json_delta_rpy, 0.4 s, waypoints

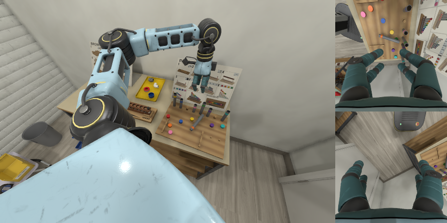R 364 -262 407, 0 0 -100, 0 100 0, 112, tips 19 -66 131, 19 66 131, -19 66 131, -19 -66 131. L 481 296 305, 5 -11 -99, 90 44 0, 33, tips 19 25 131, 19 -24 131, -19 -24 131, -19 24 131. Base. Head 52 53. Camera 98 59 660, 37 48 -80, 79 -61 0

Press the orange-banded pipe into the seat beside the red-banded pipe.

{"right": {"position": {"x": 1.1, "y": -0.5, "z": -0.5}, "rotation": {"roll": 0.1, "pitch": 0.1, "yaw": 0.0}}, "left": {"position": {"x": -19.2, "y": -29.3, "z": -65.6}, "rotation": {"roll": 11.2, "pitch": 5.4, "yaw": -36.5}, "grip": 0.30, "thumb": {"thumb_x": 0.0, "thumb_y": 0.5, "thumb_z": 0.0}, "index": {"index_x": 0.0, "index_y": -1.0, "index_z": -0.1}, "middle": {"middle_x": 0.0, "middle_y": -1.0, "middle_z": -0.1}, "ring": {"ring_x": 0.0, "ring_y": 1.0, "ring_z": -0.1}}, "head": {"pan": -0.1, "tilt": 0.0}}
